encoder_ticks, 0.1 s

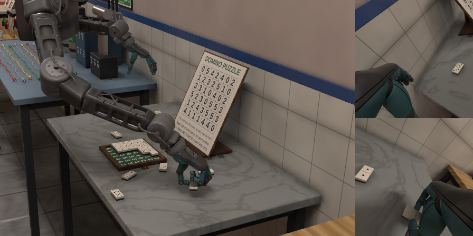R joints 22 51 -28 60 66 -37 -14, 570 -551 31, -2 -1 -100, 100 1 -2, 10, tips 17 28 106, 17 64 108, 6 43 68, -10 41 60. L joints -58 42 24 144 26 -53 26, 296 352 155, 0 0 -100, -100 0 0, 96, tips 15 12 123, 21 -106 124, 4 -106 125, -13 -107 122. Torso joints 426. Camera 586 -1941 755, -5 94 -34, 100 6 2
2299,2628,1727,2725,2803,1629,1888,10,17,28,106,17,64,108,6,43,68,-10,41,60,1391,2520,2319,3683,2347,1446,2349,96,15,12,123,21,-106,124,4,-106,125,-13,-107,122,426

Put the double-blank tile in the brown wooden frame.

2176,2677,1771,2929,2600,1605,2213,0,17,34,104,19,57,106,7,43,64,-10,42,57,1388,2521,2325,3686,2350,1444,2348,96,15,12,123,21,-106,124,4,-106,125,-13,-107,122,425
